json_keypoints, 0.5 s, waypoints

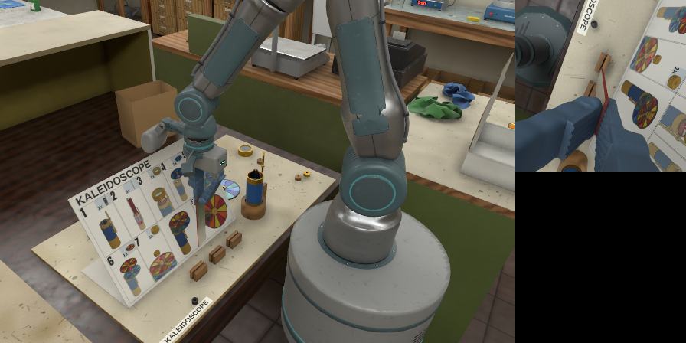R 355 175 258, 0 1 -100, 97 25 0, 1. Camera -224 640 849, 54 -62 -57, -73 -68 5
{"arm": {"points": [355.0, 174.1, 378.5, 344.6, 172.1, 258.5, 365.4, 177.4, 258.5]}}

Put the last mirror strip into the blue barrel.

{"arm": {"points": [377.4, 93.8, 413.5, 370.8, 86.1, 293.6, 383.4, 101.6, 293.5]}}
